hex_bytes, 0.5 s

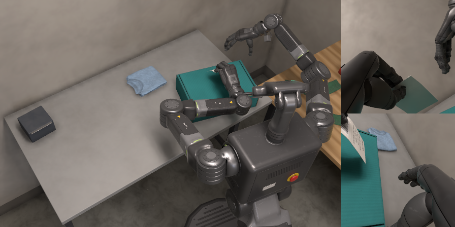R 370 1368 1407, -12 99 -6, -98 -11 17, 96, tips 15 -12 123, 21 105 124, 4 106 125, -13 107 121, -28 103 103. L 280 1329 1254, -30 50 81, 17 87 -47, 0, tips 15 -41 123, 20 -51 126, 4 -51 124, -12 -50 120, -27 -48 109. Base. Camera 1560, 3 80 60, 100 -3 0

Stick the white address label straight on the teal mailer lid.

81281E7FE8067FB8000008008008008008008008008008008008008008008008007DC7FF8007FE80D7FEFF18008008008008008007FB7F580F8008008008008008008027C57F5
